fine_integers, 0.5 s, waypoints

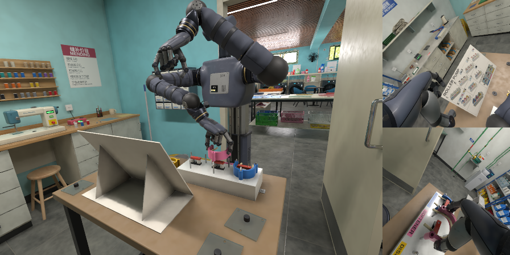R 423 177 146, 0 0 -100, -18 98 0, 77, tips 15 2 125, 23 94 126, 6 93 125, -10 43 56, -22 41 51. L 572 101 440, 0 0 -100, -94 34 0, 41, tips 15 -8 117, 15 -85 119, 6 -43 74, -10 -40 66, -21 -39 59. Base. Camera 994 553 415, -72 -65 -25, -65 75 -7
42261,17749,14567,2812,-31277,37,7656,1539,210,12477,2341,9431,12611,634,9301,12522,-1011,4322,5584,-2182,4146,5126,57169,10060,43975,17993,-25734,-73,4084,1481,-840,11688,1493,-8527,11857,602,-4321,7423,-971,-3999,6568,-2135,-3948,5930,0,0,0

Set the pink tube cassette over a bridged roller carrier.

42261,17749,13567,2816,-31292,27,6212,1541,1881,12470,2348,8760,12683,650,8407,12539,-1024,4352,5559,-2112,4060,5209,57204,10054,44010,17994,-25736,-73,4146,1476,-833,11687,1468,-8532,11871,604,-4364,7347,-974,-3991,6565,-2116,-3948,5903,0,0,-10
